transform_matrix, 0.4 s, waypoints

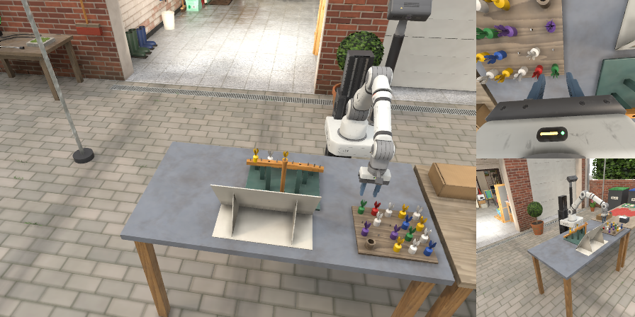R 670 -48 161, -1 -1 -100, -5 -100 1, 42. Base. Camera 1703 -464 1126, -78 -10 -62, -11 99 -1
matrix: 0.999 -0.048 -0.009 0.670 -0.048 -0.999 -0.005 -0.048 -0.009 0.006 -1.000 0.161; gripper: 0.042
base: 0.000 0.000 0.000

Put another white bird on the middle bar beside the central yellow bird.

matrix: 0.999 -0.048 -0.001 0.704 -0.048 -0.999 0.004 0.010 -0.002 -0.004 -1.000 0.122
